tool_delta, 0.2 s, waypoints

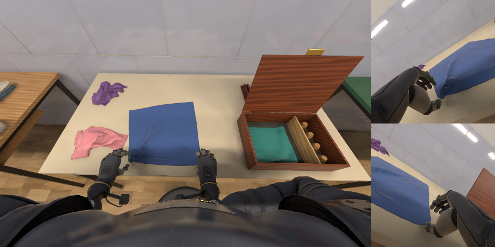R 59 588 180, -7 86 50, 5 -50 87, 34, tips 15 23 125, 21 72 125, 4 71 125, -13 72 121, -27 74 109. L -265 588 181, 9 86 49, 3 49 -87, 35, tips 15 -22 124, 21 -72 125, 3 -72 126, -13 -73 122, -28 -75 109. Base. Head 0 57. Camera 623, 0 84 54, 100 0 0

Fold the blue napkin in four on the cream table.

R494490493500500500504t500497500i500503500m500503500r500503500l500503500 L495512492500500500504t500503500i500498500m501497500r500498500l500498500 B500500500
